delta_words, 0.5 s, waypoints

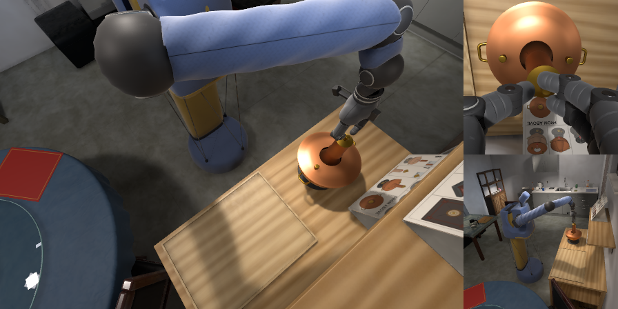R 322 607 347, 14 99 2, 79 -13 60, 7, tips 0 -18 176, 15 5 175, -15 18 178. Base. Camera 978, -7 91 41, 100 8 0

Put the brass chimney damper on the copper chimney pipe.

R left 97 up 17 near 15 tipaway 0 open 52t500476500i500535503m500523500 B500500500
